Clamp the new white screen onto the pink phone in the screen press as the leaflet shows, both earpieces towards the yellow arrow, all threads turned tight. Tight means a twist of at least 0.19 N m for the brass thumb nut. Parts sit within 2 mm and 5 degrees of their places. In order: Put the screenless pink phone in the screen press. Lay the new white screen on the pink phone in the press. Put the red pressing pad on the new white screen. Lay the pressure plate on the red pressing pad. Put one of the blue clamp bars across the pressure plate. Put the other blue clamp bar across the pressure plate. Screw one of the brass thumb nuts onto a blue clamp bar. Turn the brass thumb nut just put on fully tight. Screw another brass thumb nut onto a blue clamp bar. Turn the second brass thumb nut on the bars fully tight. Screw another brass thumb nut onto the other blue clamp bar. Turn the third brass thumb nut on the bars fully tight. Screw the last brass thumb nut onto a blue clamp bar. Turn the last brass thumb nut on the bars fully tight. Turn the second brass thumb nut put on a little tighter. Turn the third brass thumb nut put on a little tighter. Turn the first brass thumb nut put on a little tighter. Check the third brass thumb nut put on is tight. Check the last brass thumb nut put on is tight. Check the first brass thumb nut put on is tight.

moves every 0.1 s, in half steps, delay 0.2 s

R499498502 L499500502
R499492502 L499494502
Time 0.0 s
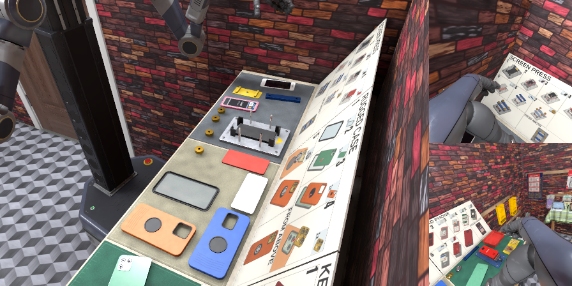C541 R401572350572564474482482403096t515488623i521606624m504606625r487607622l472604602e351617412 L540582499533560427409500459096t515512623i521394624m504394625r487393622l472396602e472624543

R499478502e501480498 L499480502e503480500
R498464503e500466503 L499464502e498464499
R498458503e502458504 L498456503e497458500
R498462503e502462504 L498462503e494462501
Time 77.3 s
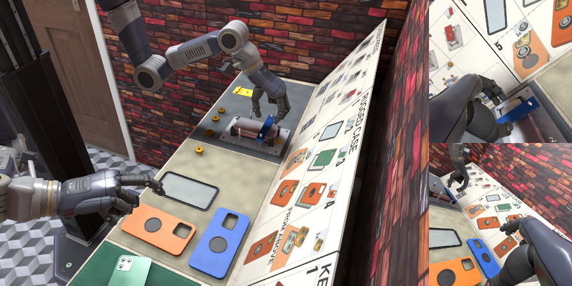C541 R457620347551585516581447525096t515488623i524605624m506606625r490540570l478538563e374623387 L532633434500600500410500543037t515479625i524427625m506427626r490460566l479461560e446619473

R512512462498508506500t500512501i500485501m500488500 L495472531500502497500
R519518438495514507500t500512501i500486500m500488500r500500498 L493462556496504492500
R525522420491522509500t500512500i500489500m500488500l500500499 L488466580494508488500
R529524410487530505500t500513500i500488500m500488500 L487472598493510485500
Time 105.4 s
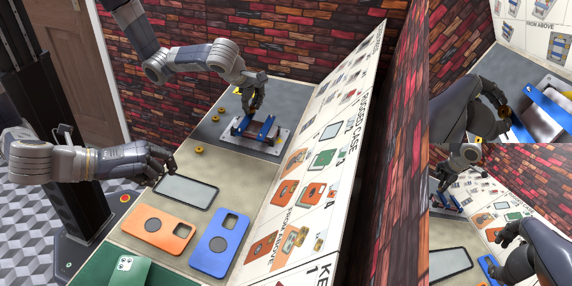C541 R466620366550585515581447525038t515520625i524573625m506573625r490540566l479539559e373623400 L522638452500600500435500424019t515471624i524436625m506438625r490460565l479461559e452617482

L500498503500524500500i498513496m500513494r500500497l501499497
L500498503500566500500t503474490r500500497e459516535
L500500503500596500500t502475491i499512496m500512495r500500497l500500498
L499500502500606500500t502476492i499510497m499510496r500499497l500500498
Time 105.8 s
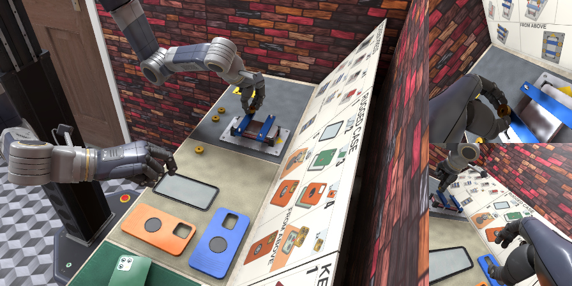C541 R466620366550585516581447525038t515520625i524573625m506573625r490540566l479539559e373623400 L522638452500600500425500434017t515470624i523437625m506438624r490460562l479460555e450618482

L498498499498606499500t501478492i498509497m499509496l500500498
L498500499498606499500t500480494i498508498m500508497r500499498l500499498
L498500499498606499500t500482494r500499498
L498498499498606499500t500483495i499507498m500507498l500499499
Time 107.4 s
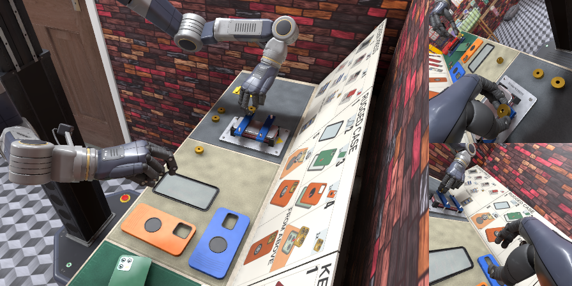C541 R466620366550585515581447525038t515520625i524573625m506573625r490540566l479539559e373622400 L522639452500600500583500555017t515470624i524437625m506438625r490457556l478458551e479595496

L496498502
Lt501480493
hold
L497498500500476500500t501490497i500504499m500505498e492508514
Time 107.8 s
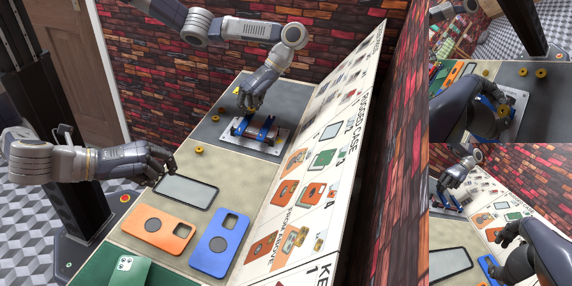C541 R466620366550585515581447525038t515520625i524573625m506573625r490540566l479539559e373622400 L522638452500600500592500540018t515470624i523437625m506438625r490457556l478458551e482592494

L497498500501434498500t501500500i500500501m500501500
L497498500501404498500t501502500i500498500m500499500
L497498500500394500500t501503500i499497500m500497500
L499500502500392500500t501503500i500496500m500496500
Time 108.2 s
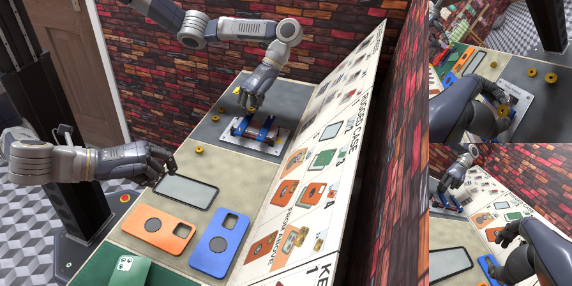C541 R466620366550585515581447525038t515520625i524573625m506573625r490540566l479539559e373622400 L522638452500600501567499574021t514472624i524436625m506437625r490457556l478458551e475599500

L500500500498394499500t500505500i500494500m500494500r500501502l500501501
L498498499498394499500m500494500r500500504l501503503e411556499
L498498499500394500500m500496500r500501504l500501504
L498498499500396500500i500498500r500503504l501501503
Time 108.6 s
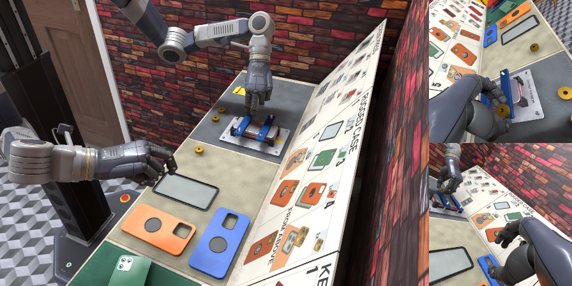C541 R466620367550585515581447525038t515520625i524573625m506573625r490540566l479539559e373622400 L522639452500600500493500600031t515477624i523431625m506430625r490458558l478459552e456613502

L498498499500396500500r500503504l501501506
L498498499501394498500r500501504
L498498499501394498500r500499503
L498500499500396500500r500500502
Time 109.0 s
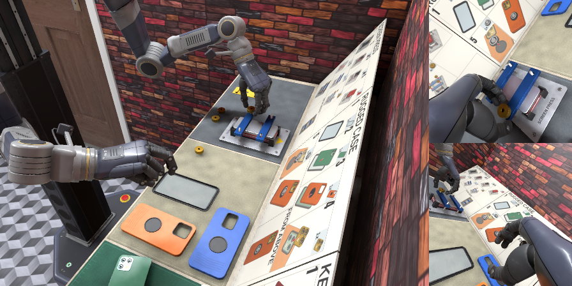C541 R466620366550585515581447525038t515520625i524573625m506573625r490540566l479539559e373622400 L522638452499600500424500564034t515478624i523429625m506429625r490460563l479461558e439621494

L497500500500396500500r500500502
L498500499503396500500
L498500499503394500500
L498500499502394501500e577482481
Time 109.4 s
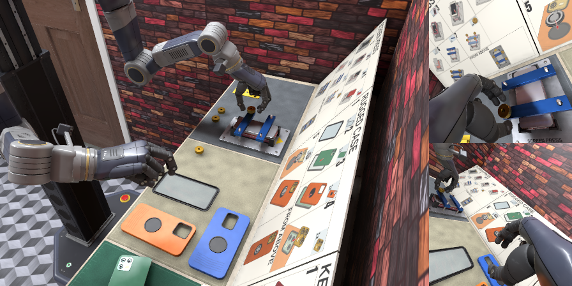C541 R466620366550585515581447525038t515520625i524573625m506573625r490540566l479539559e373622400 L522638452500600499400500491034t515478624i523429625m506429625r490460566l479461559e437622489

L498500499502394501500
L498498499502418501500
L498496499502460501500
L497498500
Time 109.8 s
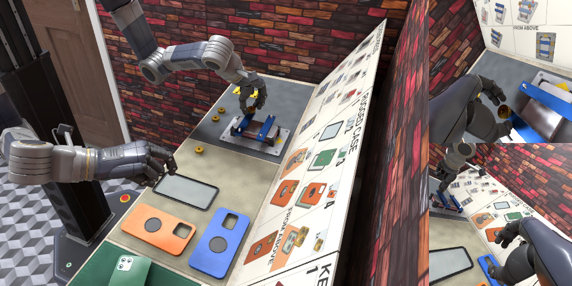C541 R466620366550585515581447525038t515520625i524573625m506573625r490540566l479539559e373623400 L522638452501600499432500427034t515478624i523429625m506429625r490460566l479461559e451618483

hold
hold
hold
Lt500497500i500503500m500504500
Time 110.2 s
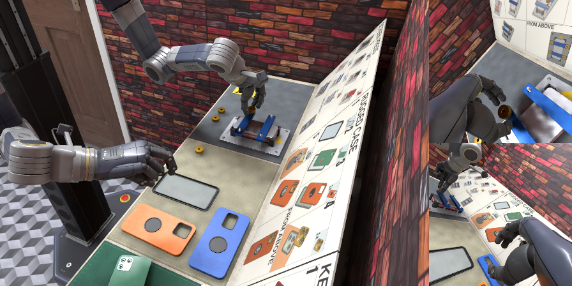C541 R466620366550585515581447525038t515520625i524573625m506573625r490540566l479539559e373623400 L522638452500600500436500423034t515478624i523429625m506429625r490460566l479461559e452617482

Lt500490500i500510500m500510500
Lt501492499i500503500m500503499r500500499
Lt500499500i500501500m500502500r501500500
Lt500499500i500501500m500501500r500500501
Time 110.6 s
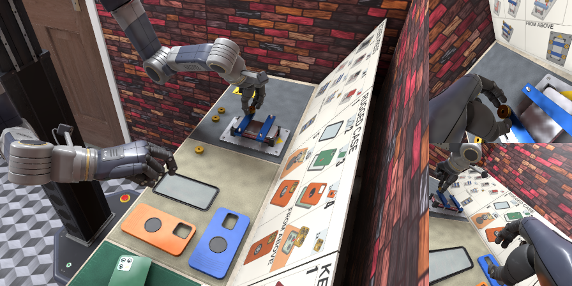C541 R466620366550585515581447525038t515520625i524573625m506573625r490540566l479539559e373623400 L522638452500600500435500424022t515473624i523435625m506436625r490460566l479461559e453617482

Lt501485496i499508498m500508498r500500499l500499499
Lt503472490i498515496m499514495r500500497l500500497
Lt504469488i498514495m499514494r500500497l501500497
L499498502500508500500t504472489r500500497l501500497
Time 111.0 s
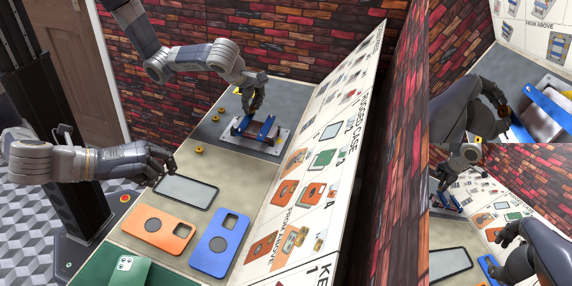C541 R466620366550585515581447525038t515520625i524573625m506573625r490540566l479539559e373623400 L522638452500600500435500424019t514471624i523437625m506437624r490460565l479461558e452617482

L499498502500544500500t504471489r500500497l501499497
L499500502500584500500t503472489
L499500502500602500500t502474490i499512496m501510495r500500497l500500498
L499500502500604500500t500476491i499511497m501509496r500500497l500500498
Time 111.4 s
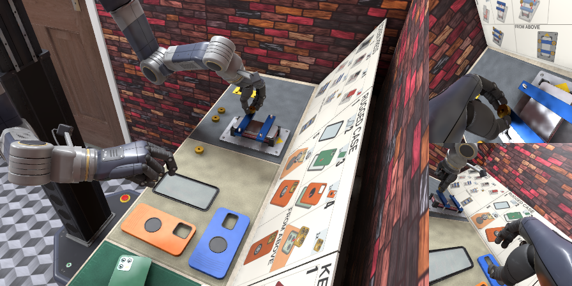C541 R466620366550585516581447525038t515520625i524573625m506573625r490540566l479539559e373623400 L522638452499600500414499449017t517470624i523437624m505439624r490460561l479460555e446620486

L500500500498606499500t500478492i499510497l500500498
L498498499498606499500t499479493m500508497r500499498l500499498
L498498499498606499500t499480493i498509497r499499498e504496525
L498500499498606499500t499481494
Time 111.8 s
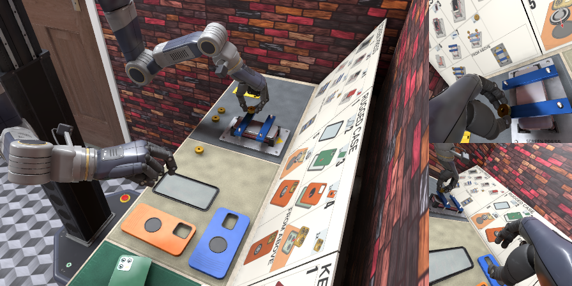C541 R466620366550585515581447525038t515520625i524573625m506573625r490540566l479539559e373623399 L522638452499600500403499525017t517470624i524437625m506438624r491460558l479460552e435622490

L498500499498606499500t500482494i498508498m500508497r499499499l500499499
L498500499500606500500m500507497
L497500500500606500500r500498499
L497500500500606500500t499482494
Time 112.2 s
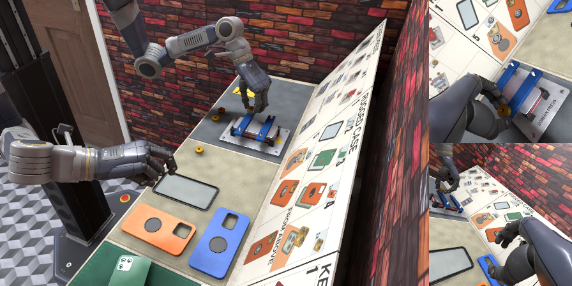C541 R466620367550585515581447525038t515520625i524573625m506573625r490540566l479539559e373623400 L522639452500600501450499587018t516470624i523437625m506438624r490459557l478459551e446618498

L496500499500608500500
L496500499500608500500e594436512
L497500500499606502500
L497498500502606501500
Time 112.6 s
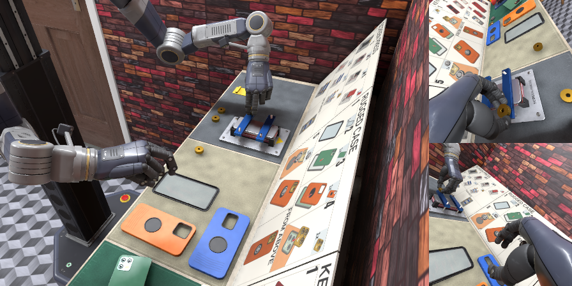C541 R466620366550585515581447525038t515520625i524573625m506573625r490540566l479539559e373622400 L522639452501600500528500596018t515470624i523437625m506437625r490457556l478459551e465607503

L496498499500606500500
L496498499500598500500
L497498500500560500500
hold
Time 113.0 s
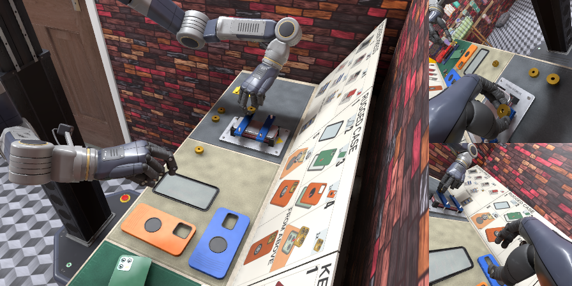C541 R466620366550585515581447525038t515520625i524573625m506573625r490540566l479539559e373622400 L522639452500600500588500548018t514470624i523437625m506437625r490457556l478459551e481593496

hold
hold
L497500500501456498500t501487496i499506498m500506497
L496500499501412498500t500496499i500502499m500502499
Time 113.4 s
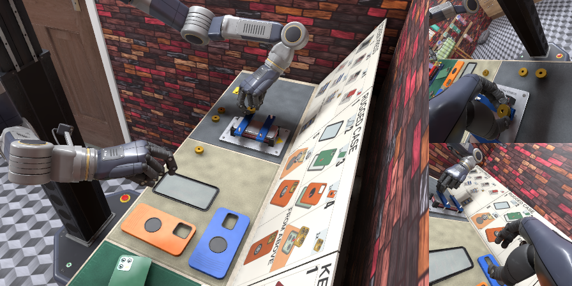C541 R466620367550585515581447525038t515520625i524573625m506573625r490540566l479539559e373622400 L522639452500600500591500540018t514470624i523437625m506437625r490457556l478459551e482591495

L497498500500396500500t500501500i500499500m500499500e433562543
L497498500500394500500t501502500i500497500m500498500
L498498499500392500500t501503500i500496500m500497500
L500498500498392499500t501504500i500496500m500497500
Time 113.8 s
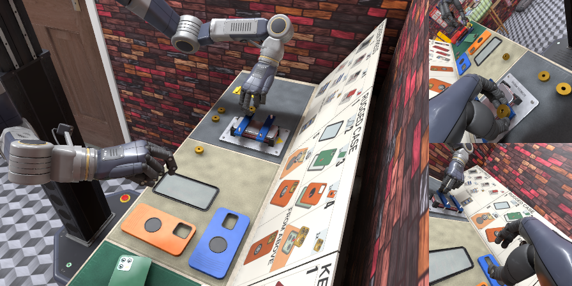C541 R466620367550585515581447525038t515520625i524573625m506573625r490540566l479539559e373623400 L522639452500600501543499590022t513472624i524436625m507435625r490457556l478459551e469604502

L500498500498394499500t501505500i500495500m500495500r500501502l500500503
L498498499500394500500i500496500r500502506l500501503
L498498499501394498500m500497500r500501504l501502506
L498498499501396498500r500501503l500501504
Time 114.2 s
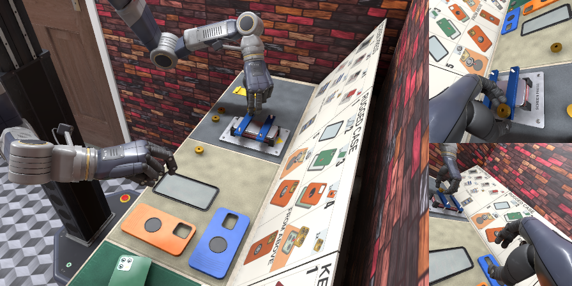C541 R466620367550585515581447525038t515520625i524573625m506573625r490540566l479539559e373623399 L522639452499600500464500593032t515477624i524430625m507430625r490458558l478459553e449617500

L498498499500396500500r500500502l500500503
L498500499500394500500t500500501l500500502
L498500499501394498500r500500502
L498500499503396500500r500500502e511496488
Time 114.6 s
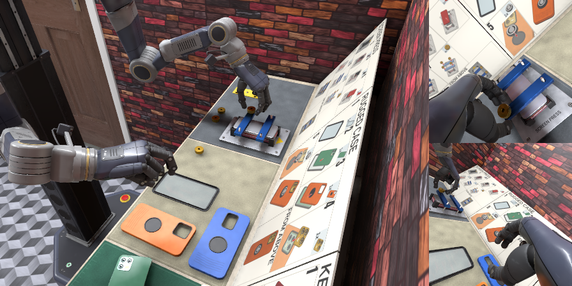C541 R466620366550585515581447525038t515520625i524573625m506573625r490540566l479539559e373623399 L522639452499600499408499539034t515478624i524429625m507429625r490459562l478460557e436622491

L498500499503396500500r500500502l500500501
L500498500503394500500r500500502
L498498499502394501500
L498498499502402501500l501500501
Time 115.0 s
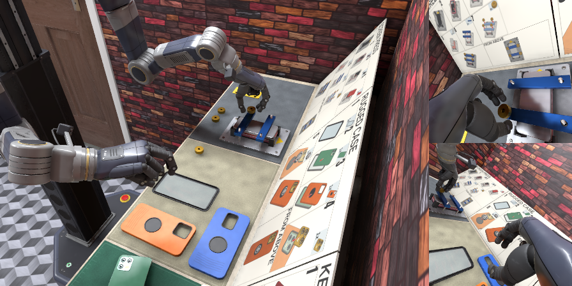C541 R466620366550585515581447525038t515520625i524573625m506573625r490540566l479539559e373622400 L522639452500600499408499462033t515478625i524429625m507429625r490459564l478460559e442620488

L498498499503438500500r500501501
Ll501501501
hold
hold
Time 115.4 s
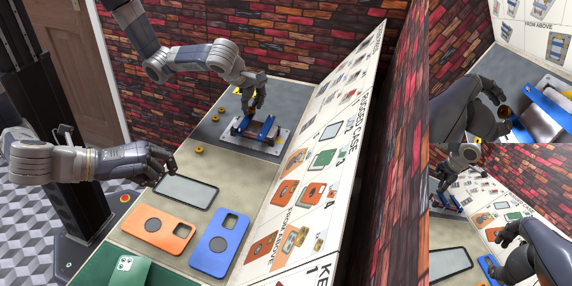C541 R466620366550585515581447525038t515520625i524573625m506573625r490540566l479539559e373622400 L522638452501600500436500424033t515478625i524429625m507429625r490460566l479461560e452617482

hold
hold
Lt500494500i500507501m500507501
Li500509501m500510501
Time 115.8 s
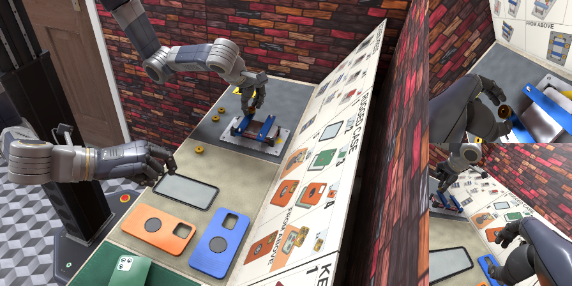C541 R466620366550585515581447525038t515520625i524573625m506573625r490540566l479539559e373622400 L522638452500600500435500424033t515478625i524429625m507429625r490460566l479461560e452617482

Lt500494499i500504500m500505500
Lt500494500i500505500m500504500
Lt501493499i500504499m500502499l500500499
Lt501485496i499508498m499507497r500500498l500500498
